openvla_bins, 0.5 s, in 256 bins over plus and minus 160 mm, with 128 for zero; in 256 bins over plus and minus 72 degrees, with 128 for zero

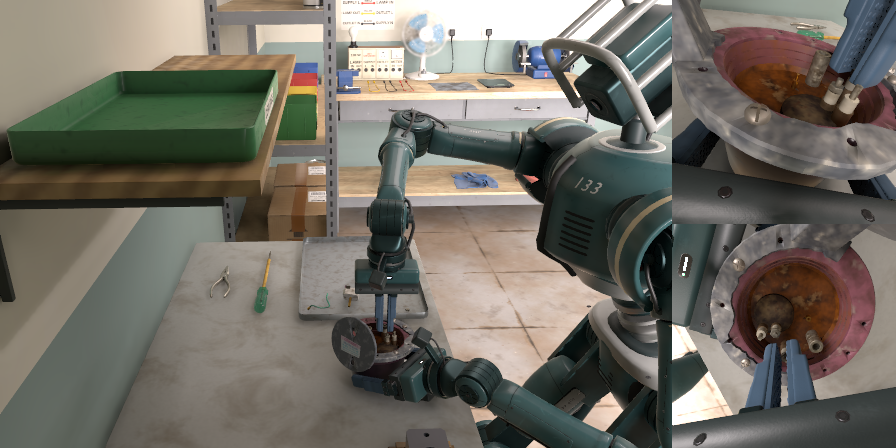R 89 181 1115, 1 92 39, -100 0 2, 7. L 75 260 1119, -73 3 68, 64 -32 70, 99. Base. Camera 703, -1 -92 -39

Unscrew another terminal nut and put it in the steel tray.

127 128 129 129 157 140 52 128 128 128 128 128 128 206 128 128 128
